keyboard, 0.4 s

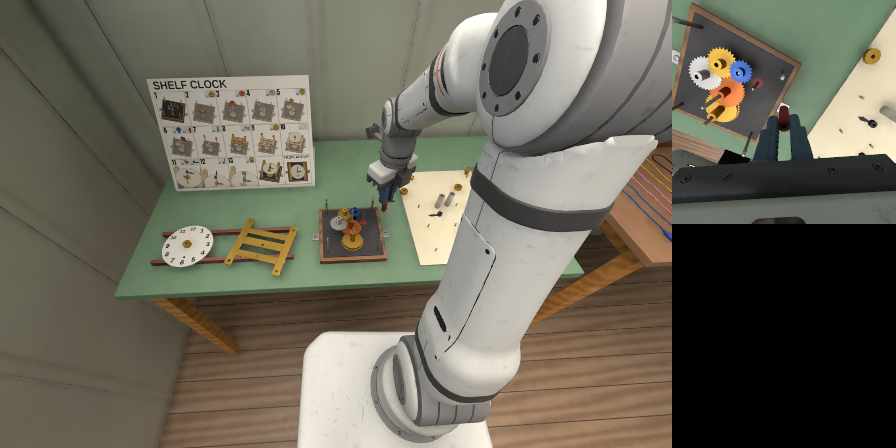R 128 506 469, 0 100 1, 81 -1 58, 12. Camera 625, 0 80 60, 100 0 0

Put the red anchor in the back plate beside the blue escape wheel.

> a42 f2 e10 x11
